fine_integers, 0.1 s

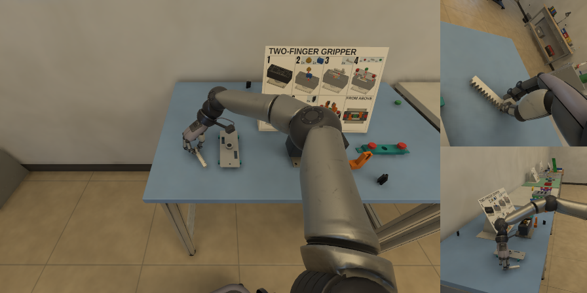R 563 -98 24, 0 -1 -100, -7 100 -1, 3, tips 13 31 104, 20 47 105, 6 48 105, -9 35 49. Base. Head -20 49. Camera 125 -28 538, 62 -23 -75, -34 -94 0
56258,-9774,2400,-1145,31378,-93,318,1257,3132,10442,2034,4650,10542,608,4769,10492,-878,3458,4938,0,0,0,-3501,8504

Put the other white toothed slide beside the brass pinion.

56103,-10097,3803,-874,31399,-75,0,1451,4866,9774,1833,3807,10219,512,4013,10130,-877,3486,4810,1,2,0,-3496,8501
